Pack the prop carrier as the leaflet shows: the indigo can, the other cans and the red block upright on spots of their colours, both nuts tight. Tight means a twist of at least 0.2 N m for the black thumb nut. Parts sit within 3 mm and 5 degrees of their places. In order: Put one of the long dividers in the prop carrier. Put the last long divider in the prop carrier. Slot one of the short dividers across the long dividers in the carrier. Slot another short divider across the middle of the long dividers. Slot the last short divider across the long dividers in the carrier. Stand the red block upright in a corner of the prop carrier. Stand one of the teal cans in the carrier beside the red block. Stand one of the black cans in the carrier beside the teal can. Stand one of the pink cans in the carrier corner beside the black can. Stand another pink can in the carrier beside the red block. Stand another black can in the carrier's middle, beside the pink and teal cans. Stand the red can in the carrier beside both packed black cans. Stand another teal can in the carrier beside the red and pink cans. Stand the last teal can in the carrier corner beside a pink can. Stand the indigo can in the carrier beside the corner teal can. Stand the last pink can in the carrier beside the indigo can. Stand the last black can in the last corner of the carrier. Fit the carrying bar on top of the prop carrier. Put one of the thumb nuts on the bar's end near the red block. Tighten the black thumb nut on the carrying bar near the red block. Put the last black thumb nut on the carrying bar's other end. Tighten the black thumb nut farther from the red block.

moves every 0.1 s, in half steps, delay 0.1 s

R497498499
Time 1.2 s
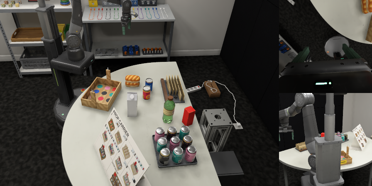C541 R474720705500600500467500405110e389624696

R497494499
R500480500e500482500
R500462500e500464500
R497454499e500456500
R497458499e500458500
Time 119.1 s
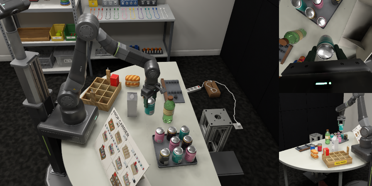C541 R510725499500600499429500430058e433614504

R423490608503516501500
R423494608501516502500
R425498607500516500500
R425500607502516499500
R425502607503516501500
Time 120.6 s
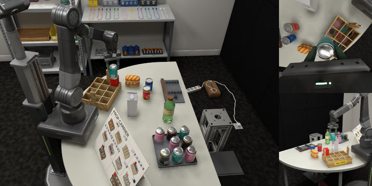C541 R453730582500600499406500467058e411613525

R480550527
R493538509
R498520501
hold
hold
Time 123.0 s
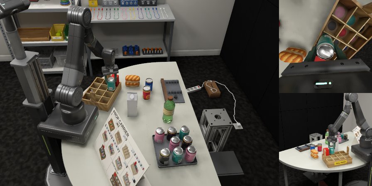C541 R449766587500600500405500469058e420625552

R499550498
R499546498
R501532497
R500520496
R499514498
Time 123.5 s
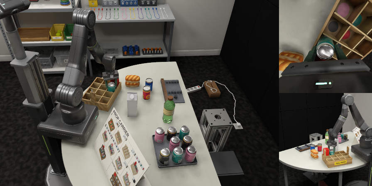C541 R449776587500600500405500469058e423632561

R499508498
hold
hold
R499498498
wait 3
R499500498500500500510
R502500499500500500508
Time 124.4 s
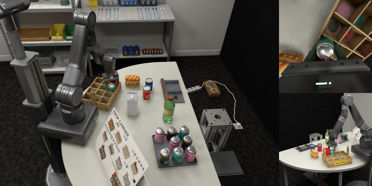C541 R449777587500600500405500469058e423633562

hold
hold
R499498498
hold
hold
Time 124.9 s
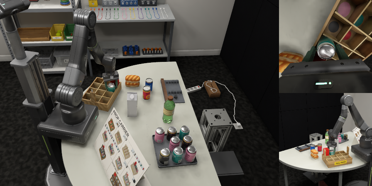C541 R449777587500600500405500469066e423633562

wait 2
R499488498
R499470498
R499442498
R501420497
R504412494
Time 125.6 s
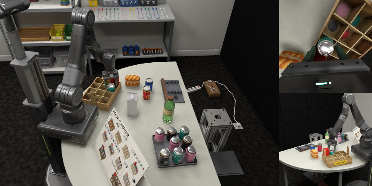C541 R449768587500600500405500469066e420625553

R508414488500498500500
R526424471500496500500
R544436453500492500500
R565450433500488500500
R579462419498486501503
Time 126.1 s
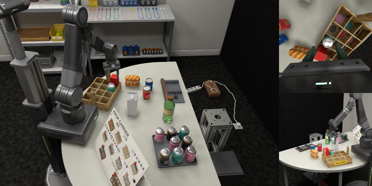C541 R456747579500600501407500464066e418616533

R587476412498484501500
R588486411499484498500
R588490409499484498500
R590492409499484498500
R590494409499484498500
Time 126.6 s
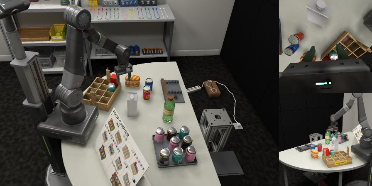C541 R480742556499600501413500451069e427615523

R589494407497484499500
R589494407497482499500
R590494409499482498503
R590492409499484498500
R590494409497484499504
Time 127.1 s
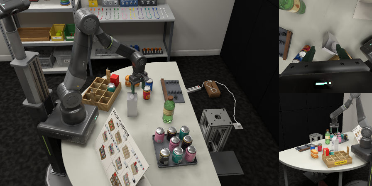C541 R504740531500600501422500438069e439618516

R590496409497484499500
R590496409499484498500
R588500409499484498500
R587506408500484500500
R586516410500484500500
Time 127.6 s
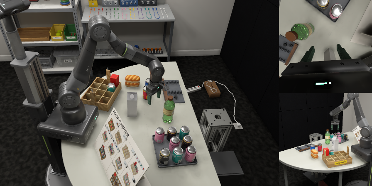C541 R528739507500600501432500427073e457625508

R585526413497484499503
R577540420497484499500
R568556430499486498500
R549568449499492498500
R531572469499494498500
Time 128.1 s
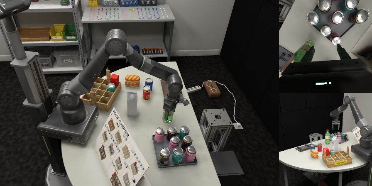C541 R549750485499600501443500418073e476640499

R514556486
R505536496
R497516499
hold
R498500501
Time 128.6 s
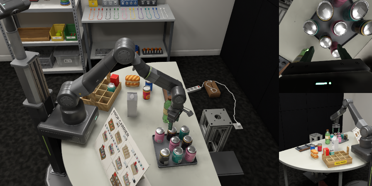C541 R552761482500600500444500417076e481645498

hold
hold
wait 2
R496496501
hold
hold
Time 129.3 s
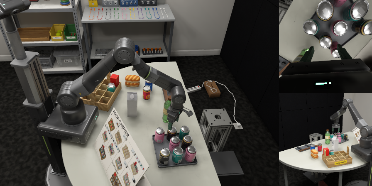C541 R552761482500600500444500417076e481645498

hold
R497510499
R497522499
R500540500
R500552500
R498554501
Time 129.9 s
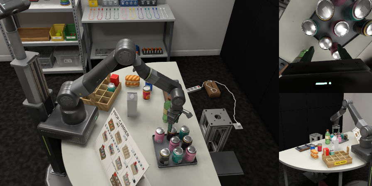C541 R552769482500600500444500417076e485649498

R498548501
R498536501
R497522499500500500475
R497510499
hold
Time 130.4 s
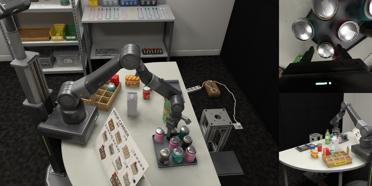C541 R552778482499600500444500417075e488654498

R498500501
hold
hold
hold
R498500501500500500490
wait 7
R498486501
R498470501
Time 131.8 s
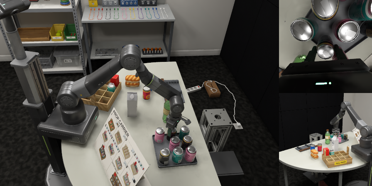C541 R552777482499600500444500417057e488653499

R498440501
R496414501
R489392506499502498500
R480384514
R467382525500504500500
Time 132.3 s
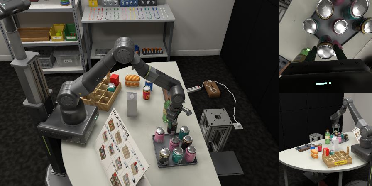C541 R550754484500600500444500417057e477640500

R455390534501506502500
R442402545500508500500
R431414556500508500500
R421428564500510500500
R415442568501512502500
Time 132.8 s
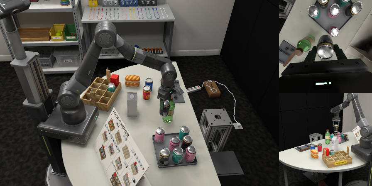C541 R531728499500600500437500423057e454623505

R410456572501512502500
R406466574502512499500
R403478577502512499500
R401486578501512502500
R404492579501512502500
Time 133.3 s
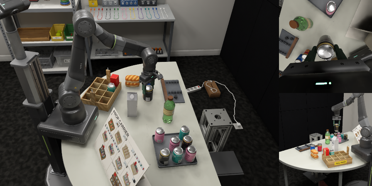C541 R506721520500600500428500430057e430614509

R404496579500512500500
R402500580500512500500
R401502578503512501500
R403504577503512501500
R404506579501514502500
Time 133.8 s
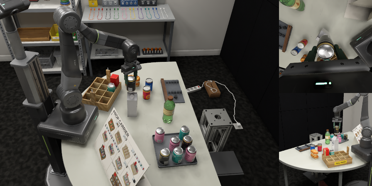C541 R482722539500600500421500438057e413610508

R404512579501514502500
R405518578503512501500
R407526578503512501500
R409534575501512502500
R416550568501510502500
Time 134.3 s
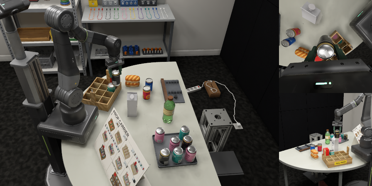C541 R455729562500600500414500449057e407610509

R426564560503510501500
R446572544
R466572528500504500500
R483558513
R493538505
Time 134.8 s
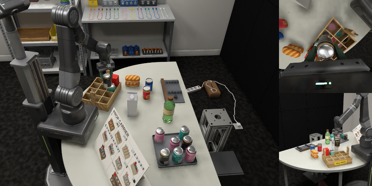C541 R444746571500600500412500453057e411613526

R497516499
R499504498
hold
hold
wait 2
R503498497
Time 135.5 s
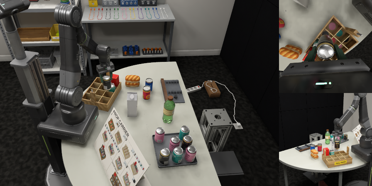C541 R444748571500600500412500453057e411614528

hold
hold
hold
R500508496
R502522495
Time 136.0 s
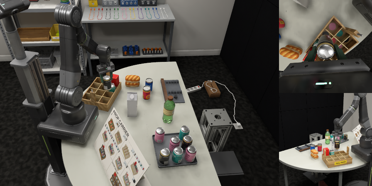C541 R444749571500600500412500453057e412614529

R503542497501502502500
R501554497
R501550497
R501538497
R499532498
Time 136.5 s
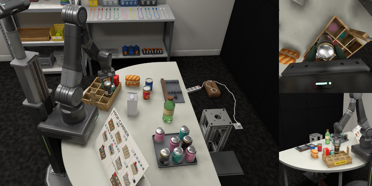C541 R445761571499600500412499453057e417619541

R499532498
R499542498
R501550497
R501544497
R501532497
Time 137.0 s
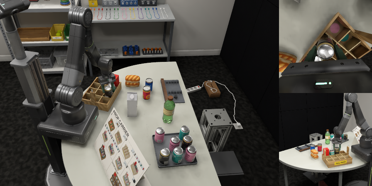C541 R445774571499600500412499453057e422626554

R499520498
R499514498
hold
R501500497
hold
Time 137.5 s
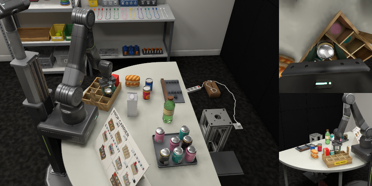C541 R445777571499600500412500453057e423629557

hold
R499498498
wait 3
R501500497500500500510
R501500497500500500508
hold
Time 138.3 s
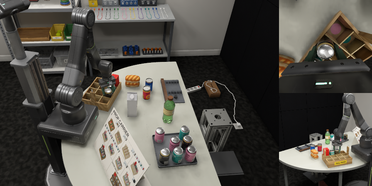C541 R445777571499600500412500453058e423629557

hold
hold
hold
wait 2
R500486500
R499470498
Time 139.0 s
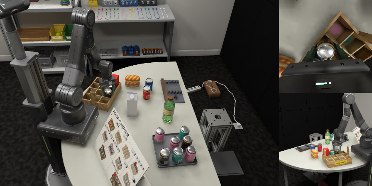C541 R445775571499600500412500453065e422628556

R499442498
R500420496
R508408488
R519408478
R537418463
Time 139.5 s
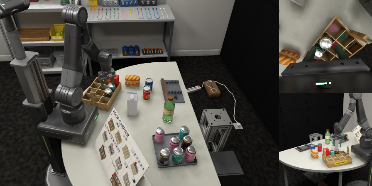C541 R448753567500600501412500453065e415616534

R555430443500500500503
R571448426
R581464414
R588478409499502498500
R590488409
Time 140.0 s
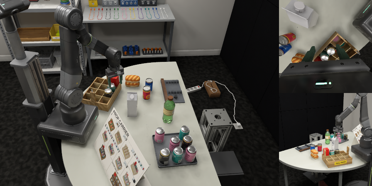C541 R466742549499600501411500454068e416612516

R590496409
R589502407497500499503
R589506407
R589510407
R589510407497502499500
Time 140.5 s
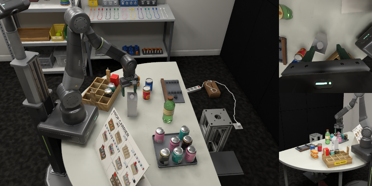C541 R490742524500600501411500454071e429614512

R589510407
R590510409
R590510409499500498503
R589514407
R587520408497502499505
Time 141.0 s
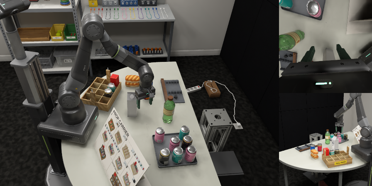C541 R514744500500600501411500455071e448620506

R584530411
R578542417
R562554436
R541560457
R521552477
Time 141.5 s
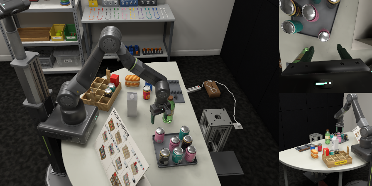C541 R532756481499600500410500456076e468632498

R507538491
R501520497
hold
hold
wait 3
R497498503
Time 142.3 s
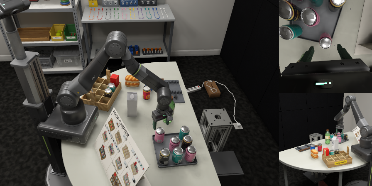C541 R533761479500600500410500456076e471635497

hold
hold
hold
R497510499
R497522499
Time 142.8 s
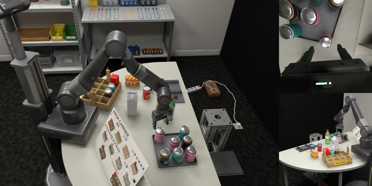C541 R533761480500600500410500456076e472636497

R497540499
R498552501
R498554501
R498548501502500499500
R497536499
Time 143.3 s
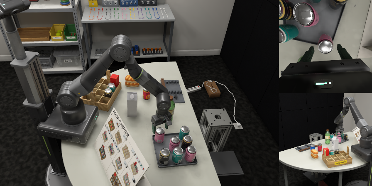C541 R533775480500600500410500456076e479643497

R497522499500500500474
R498510501
hold
hold
R497500499
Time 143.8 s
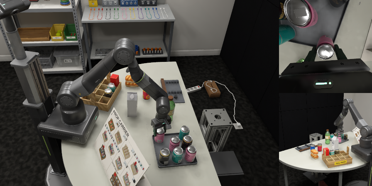C541 R533778480500600501410500456057e481645497

hold
hold
R497500499500500500490
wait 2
R498488501
R498470501
R498440501
R492416501
